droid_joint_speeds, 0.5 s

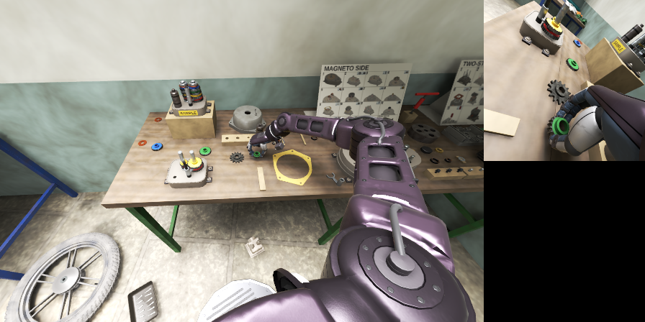R joints 75 64 -97 74 118 -39 -49, 533 -336 31, 0 0 -100, 74 67 -1, 24, tips 13 19 104, 20 56 105, 5 57 105, -8 34 53, -17 33 48. Torso joints 662. Base. Head -29 49. Camera 120 -41 560, 58 -31 -75, -48 -88 0

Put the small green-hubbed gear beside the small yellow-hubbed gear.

[0.38, -0.18, -0.18, 0.42, -0.65, 0.04, 1.13, 0.88, 0.000, 0.000, 0.000, 0.000, 0.000, 0.000, 0.000, 0.000, 0.000, 0.000, 0.000, -0.006, -0.001, 0.000, -0.005, 0.000, 0.000, 0.000, 0.000, 0.00, 0.00]
